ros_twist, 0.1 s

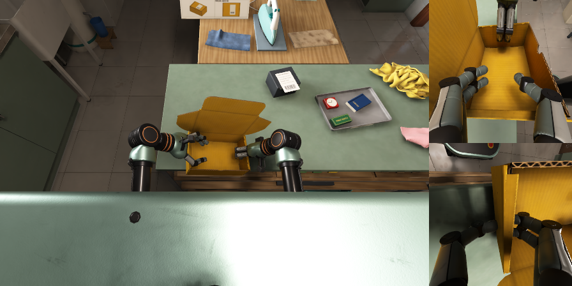R 386 -114 880, 12 46 -88, -8 89 45, 5, tips 0 -12 128, 12 11 128, -12 10 129. L 376 42 963, 12 -69 -72, -99 -3 -13, 45, tips 0 32 146, 12 -30 147, -12 -29 147. Base. Head 0 66. Camera 111 -2 1628, 41 0 -91, 0 -100 0

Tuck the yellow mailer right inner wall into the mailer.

right_twist: {linear: {x: 0.052, y: -0.124, z: 0.000}, angular: {x: 0.00, y: 0.00, z: 0.00}}
right_gripper: {position: 0.000}
right_thumb: {thumb_x: 0.000, thumb_y: 0.000, thumb_z: 0.000}
right_index: {index_x: 0.000, index_y: 0.000, index_z: 0.000}
right_middle: {middle_x: 0.000, middle_y: 0.000, middle_z: 0.000}
left_twist: {linear: {x: -0.112, y: 0.217, z: 0.074}, angular: {x: -0.03, y: 0.20, z: -0.04}}
left_gripper: {position: 0.032}
left_thumb: {thumb_x: 0.000, thumb_y: -0.047, thumb_z: -0.002}
left_index: {index_x: 0.000, index_y: 0.037, index_z: 0.003}
left_middle: {middle_x: 0.000, middle_y: 0.032, middle_z: 0.000}
cmd_vel: {linear: {x: 0.000, y: 0.000}, angular: {z: 0.00}}
head: {pan: 0.00, tilt: 0.00}
